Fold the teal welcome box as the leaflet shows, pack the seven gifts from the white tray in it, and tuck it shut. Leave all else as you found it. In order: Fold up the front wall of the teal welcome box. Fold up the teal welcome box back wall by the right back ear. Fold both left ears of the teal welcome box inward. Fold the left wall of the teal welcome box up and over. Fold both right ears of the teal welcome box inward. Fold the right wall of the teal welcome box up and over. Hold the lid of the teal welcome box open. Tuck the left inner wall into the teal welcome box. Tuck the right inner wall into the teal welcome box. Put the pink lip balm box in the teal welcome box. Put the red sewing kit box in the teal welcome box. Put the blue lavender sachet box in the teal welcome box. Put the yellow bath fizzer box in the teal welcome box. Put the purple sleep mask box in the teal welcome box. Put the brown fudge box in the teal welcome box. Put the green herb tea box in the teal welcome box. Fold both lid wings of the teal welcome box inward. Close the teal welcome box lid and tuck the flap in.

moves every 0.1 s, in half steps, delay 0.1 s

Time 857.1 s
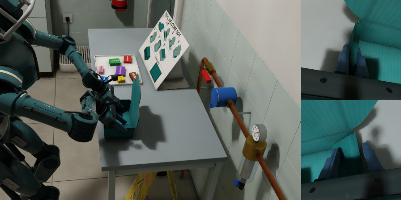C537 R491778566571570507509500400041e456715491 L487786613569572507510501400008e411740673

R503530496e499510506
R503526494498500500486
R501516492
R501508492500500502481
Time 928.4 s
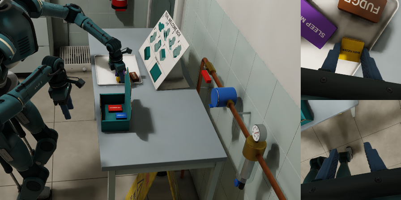C537 R438733531521598500500500400050e388691467 L482787673519598509545500411039e413714711

hold
L500460500
L498422498
L484410486500504500500
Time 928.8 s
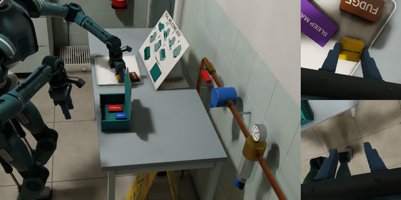C537 R438733531521598500500500400050e388691467 L482782674519598509545500411039e413713711

L460426468500506500500e494468518
L438450446500510500500
L424474426500514500500
L438490404500514502500
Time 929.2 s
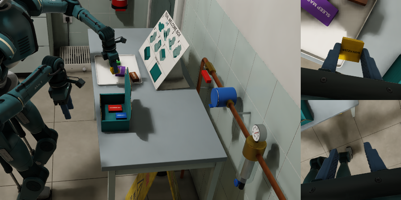C537 R438733531521598500500500400050e388691467 L472768665520598508539500408039e411707715

L464496388500514502500
L488500378500516500500
L502502376500516500500e566524418
L512504378500514500500e564518408
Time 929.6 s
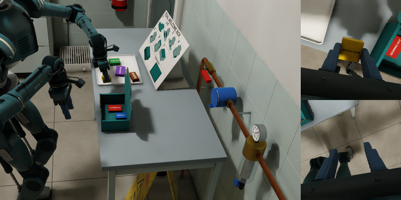C537 R438733531521598500500500400050e388691467 L465767640520598506528500404039e419712706

L520504380498512500500e558516402
L522506378498514500500e550514398
L522504382500514498500e542510396
L522502392500512498500e530504406
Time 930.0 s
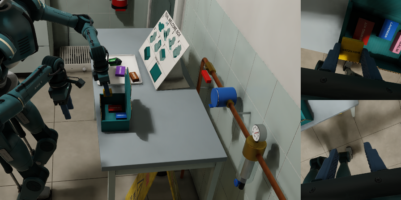C537 R438733531521598500500500400050e388691467 L469769614520598504519500402039e432715685

L518504408498512500500e522500416
L514502434
L508502462
L504500484
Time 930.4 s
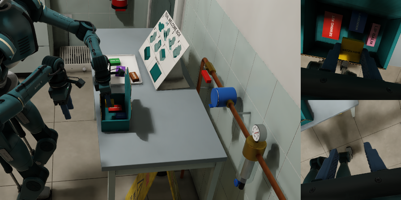C537 R438733531521598500500500400050e388691467 L473769596520598503512500401039e437716666

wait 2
L500500500
hold
L500516500
L502544498
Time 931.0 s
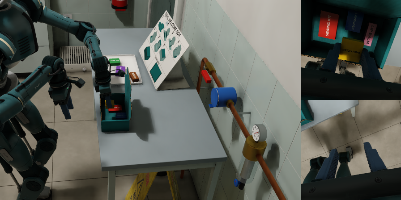C537 R438733531521598500500500400050e388691467 L473769595520598502512500401039e437716664

L502566498
L500572498
L500560498
L500540498
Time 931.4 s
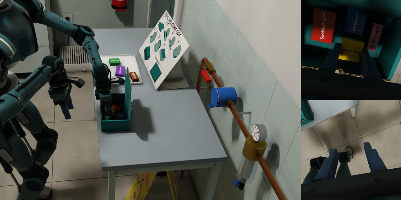C537 R438733531521598500500500400050e388691467 L473782595520598503512500401039e435721663

L500524500500500500514
L500510500500500500503
L500502500500500500506
hold
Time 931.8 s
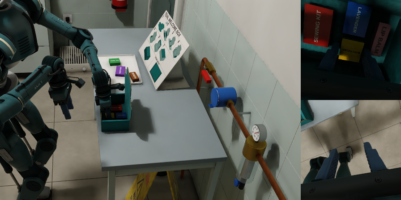C537 R438733531521598500500500400050e388691467 L473788594520598503512500401050e434724661

L500500500
hold
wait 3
L500460502e512478508
L500418504500498500505
